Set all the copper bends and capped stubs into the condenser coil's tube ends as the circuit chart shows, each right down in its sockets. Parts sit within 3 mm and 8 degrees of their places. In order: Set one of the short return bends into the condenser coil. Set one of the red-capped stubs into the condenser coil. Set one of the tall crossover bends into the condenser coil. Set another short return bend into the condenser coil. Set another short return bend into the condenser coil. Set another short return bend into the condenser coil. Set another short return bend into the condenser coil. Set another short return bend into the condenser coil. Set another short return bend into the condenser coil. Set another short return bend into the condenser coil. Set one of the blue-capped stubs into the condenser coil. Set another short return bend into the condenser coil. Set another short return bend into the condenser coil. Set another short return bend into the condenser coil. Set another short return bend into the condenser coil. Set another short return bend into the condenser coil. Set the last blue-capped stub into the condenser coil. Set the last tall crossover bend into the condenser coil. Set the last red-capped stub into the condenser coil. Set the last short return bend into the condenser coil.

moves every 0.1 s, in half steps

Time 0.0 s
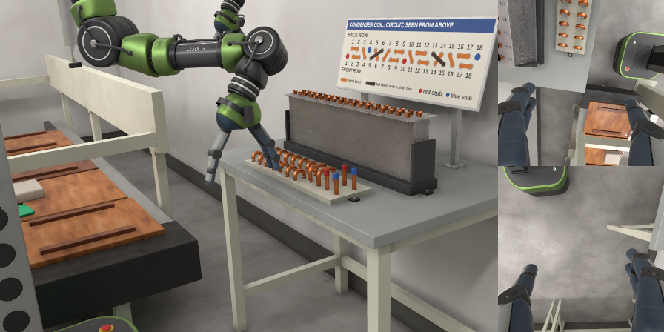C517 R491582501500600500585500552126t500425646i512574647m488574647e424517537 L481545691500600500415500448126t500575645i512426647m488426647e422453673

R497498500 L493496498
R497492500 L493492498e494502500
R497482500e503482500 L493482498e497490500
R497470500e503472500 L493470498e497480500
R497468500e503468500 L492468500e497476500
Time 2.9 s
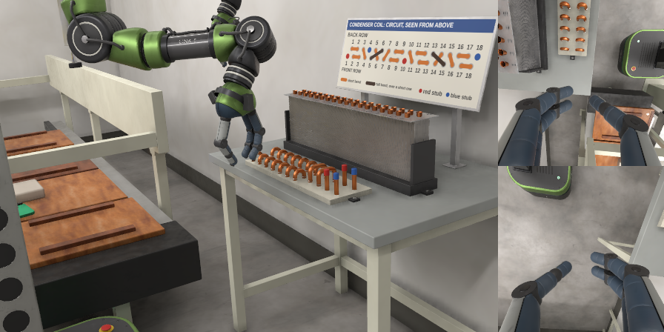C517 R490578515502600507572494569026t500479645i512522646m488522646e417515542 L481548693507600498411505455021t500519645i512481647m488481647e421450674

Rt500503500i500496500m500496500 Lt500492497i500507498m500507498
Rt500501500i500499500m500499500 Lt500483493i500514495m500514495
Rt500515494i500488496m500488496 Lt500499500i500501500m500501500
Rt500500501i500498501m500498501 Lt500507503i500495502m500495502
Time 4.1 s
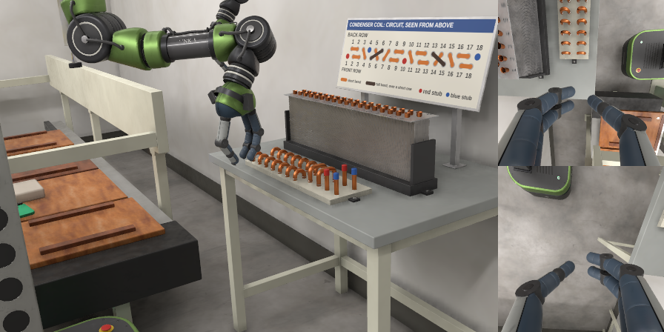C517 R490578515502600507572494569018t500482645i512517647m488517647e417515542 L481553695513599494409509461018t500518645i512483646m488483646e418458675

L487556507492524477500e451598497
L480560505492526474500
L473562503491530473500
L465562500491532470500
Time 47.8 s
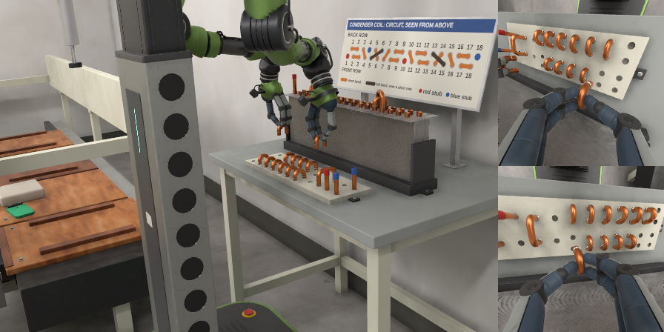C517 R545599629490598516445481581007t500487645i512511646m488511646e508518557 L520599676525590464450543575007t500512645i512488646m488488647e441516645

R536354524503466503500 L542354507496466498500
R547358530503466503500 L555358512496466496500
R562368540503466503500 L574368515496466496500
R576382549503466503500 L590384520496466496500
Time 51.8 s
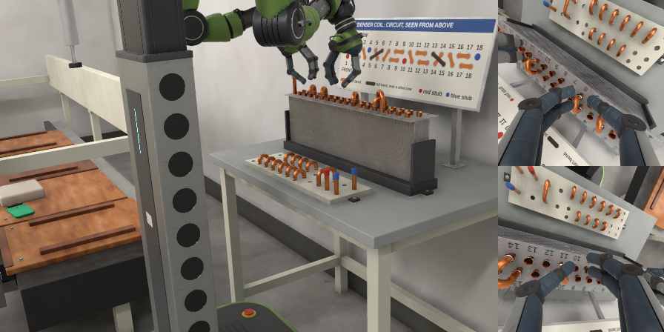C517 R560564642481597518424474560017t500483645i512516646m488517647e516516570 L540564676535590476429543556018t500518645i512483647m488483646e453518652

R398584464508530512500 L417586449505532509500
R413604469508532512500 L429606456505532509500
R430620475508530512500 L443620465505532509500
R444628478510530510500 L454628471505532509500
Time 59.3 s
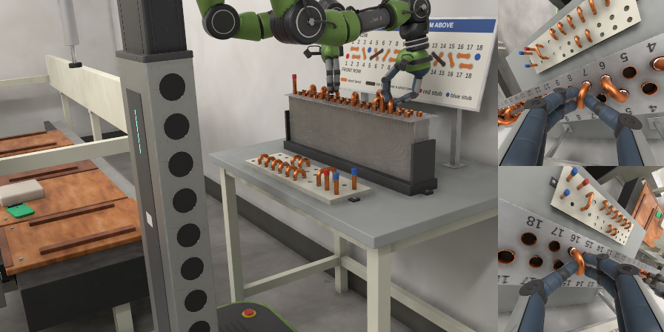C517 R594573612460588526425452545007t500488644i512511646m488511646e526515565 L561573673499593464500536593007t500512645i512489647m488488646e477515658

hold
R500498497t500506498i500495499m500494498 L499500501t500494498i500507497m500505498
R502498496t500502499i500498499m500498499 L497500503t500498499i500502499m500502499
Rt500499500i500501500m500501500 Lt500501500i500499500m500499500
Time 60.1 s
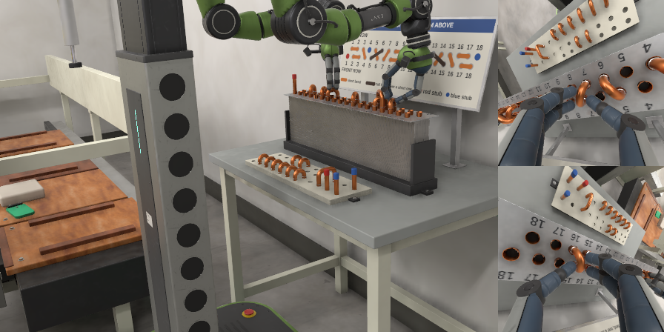C517 R595570612460588526425452545014t500484645i512515646m488515646e526515565 L561570674499593464500536593015t500516645i512485647m488484646e477515658

R455430501500506500500t500499500i500502500m500502500 L472432491500496500500t500501500
R415450505500512500500t500499501 L443438474497490500500t500501501
R387482507500518500500t500498501 L418458459497482500500
R367520507500522503500 L401496450496478498500m500499500
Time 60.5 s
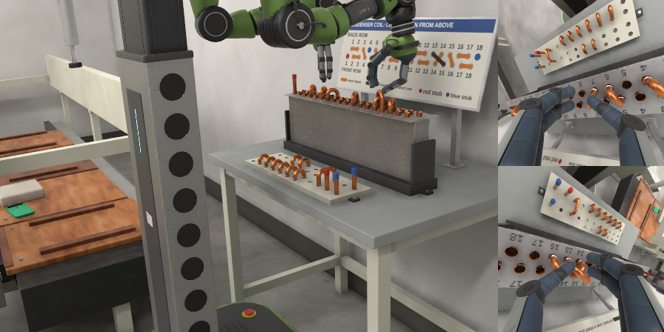C517 R583563613462588529428453550017t500483645i512516646m488516647e519517562 L553562670501593463495537593017t500518646i512483647m488484646e471516656

R362546508500526503500 L397530448496474498500
R367564507500526503500 L404562453496474498500
R374576508500528503500 L417584457497474500500
R379586508501528501500 L429602462496472501500
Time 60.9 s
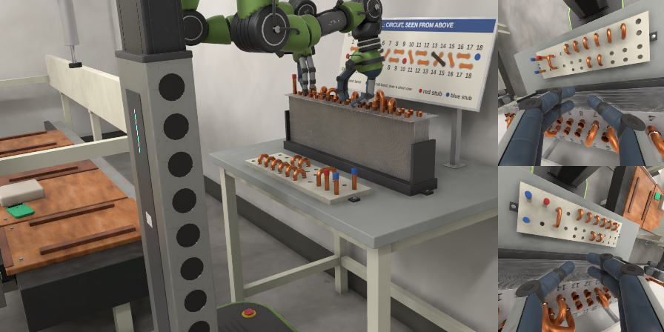C517 R564571614465588533435452559017t500482646i512517646m488517647e505517553 L540569664507592462484538591017t500518646i512483647m488483646e455518653

R382592506503528503500 L440612468497472500500
R385598506503526503500 L450618476496472498500
R389600505503526503500 L457620480497474497500
R395606505501528501500 L465624483497474497500
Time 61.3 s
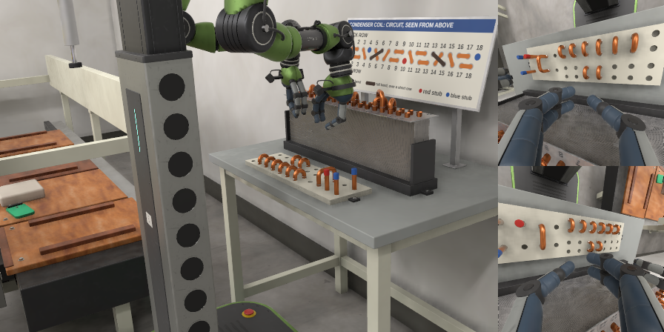C517 R545588616470587539446451568017t500482646i512517646m488517647e497516543 L531589659513591462469540586017t500518646i512483647m488483646e446517651

R402612504501528501500 L474626486497474497500
R414618504501526501500 L479624489497474497500
R426622503501524501500 L486620494499478499500
R445616502 L490608495499484499500
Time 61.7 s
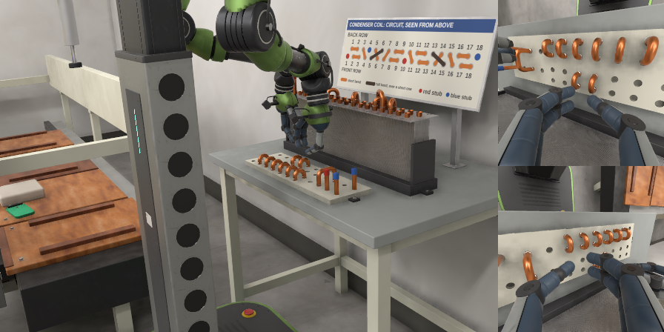C517 R532606618475587543456450575017t500482646i512517646m488517647e497515538 L528608658519591462459542581017t500518646i512483647m488483646e446517652

R463606502501510501500 L496592496
R477584505 L500570494
R487564507 L502552493
R491538505 L500530494
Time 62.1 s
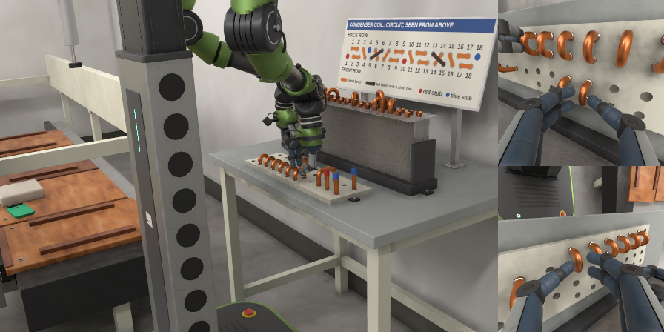C517 R528619618476586544459450576017t500482646i512517646m488517647e501516542 L528619657520591463457543580017t500518646i512483647m488483646e451517652

L499516496
R497506500
hold
hold
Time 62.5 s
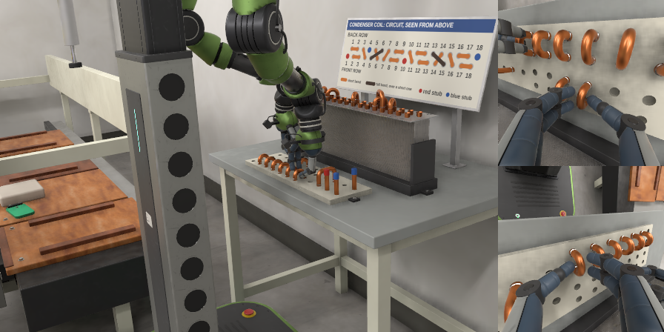C517 R528621619476586544459450576017t500482646i512517646m488517647e501517543 L528621657520591463457542580017t500518646i512483647m488483646e452517653

L500498500
hold
R500500500 L501498501
hold
R501500499
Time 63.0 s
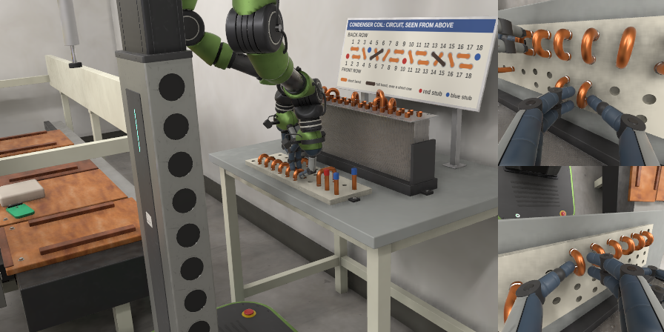C517 R528621619476586544459450576017t500482646i512517646m488517647e501517543 L529621657520591463457542580017t500518646i512483647m488483646e452517653

hold
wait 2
R500500500t500504500i500496500m500496500 Lt500495500i500505500m500504501
R499500501499502499500t500505500m500495500 Lt500494500i500506500
Rt500505500i500496500m500495500 Lt500494500i500506500m500505500
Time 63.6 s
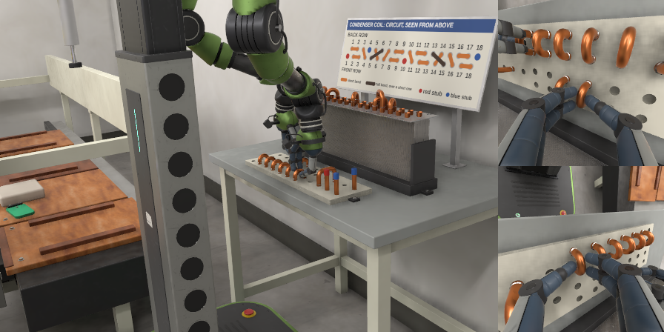C517 R528621619477587544459450576011t500486646i512514646m488513647e502517543 L529621657520591463457542580010t500513646i512487647m488486647e453517653

Rt500505500i500496500m500495500 Lt500494500i500506500m500506500
R500498500t500501500i500495500m500499500 Lt500499499i500501499m500504499
Rt500503499i500499500m500498499 Lt500495498i500505498m500504498
Rt500506497i500497498m500495498 Lt500492496i500507497m500506497
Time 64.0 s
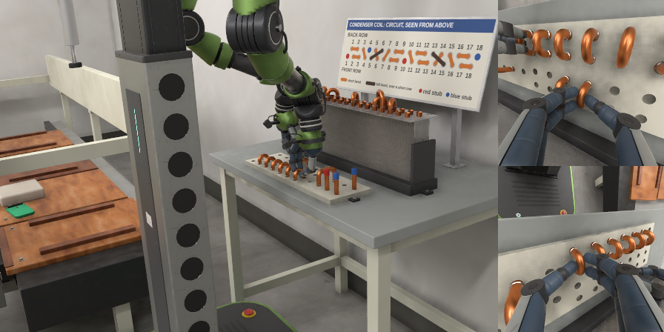C517 R529621619477587544459450577009t500487646i512512647m488512647e502517543 L529621657520591463457542580008t500513646i512488647m488488647e453517653

R500496500t500510495i500494497m500492497 L499496499t500488495i500509497m500507497
R500482500t500510496i500493497m500492497 L499482499t500489495
R503460497500502500500 L497460500i500509496
R519432494501508501500 L497432500500490500500m500508497
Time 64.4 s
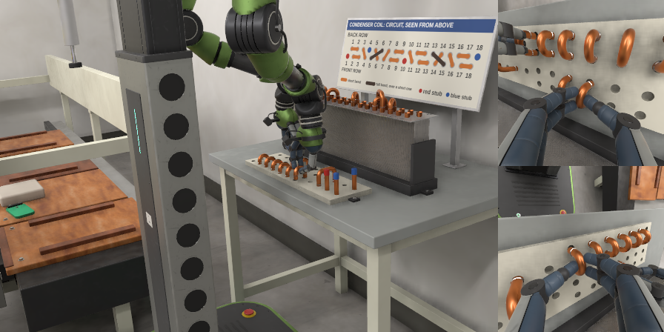C517 R529618619477587544459450577007t500488645i512512646m488512647e501516543 L529618657520591463457542580006t500511645i512488647m488488647e451517652

R537410490501516501500i500493497m500491496 L499410499500480500500
R553400489501530501500 L501402499499466499500
R559402487501542501500 L503406497497458500500
R561408487501550501500 L507410499497452500500
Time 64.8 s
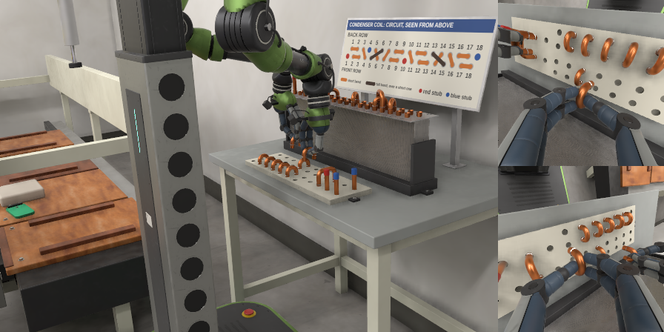C517 R537603617484586548472449582007t500488645i512512646m488512646e497515539 L529604657527590467444543571006t500511645i512488647m488488647e444517651

R564412487503552500500 L508414500497448500500
R567414487503554500500 L513416499499446499500
R568416485503554500500 L514418501499446499500
R568418485501554499500 L518418499497448497500
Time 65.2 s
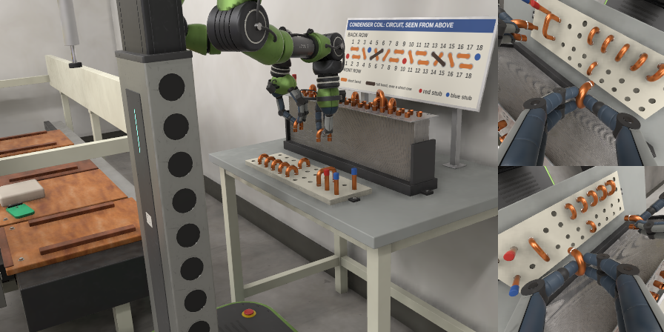C517 R548590615498585552497448585007t500488645i512512646m488512646e493515538 L532591657536590475426544552006t500511645i512488647m488488647e441516651

R571420486501554499500 L523420501497448497500
R573420487501554499500 L528422501497448497500
R574422486503554500500 L532424503499448499500
R575422487503554500500 L538426503499448499500
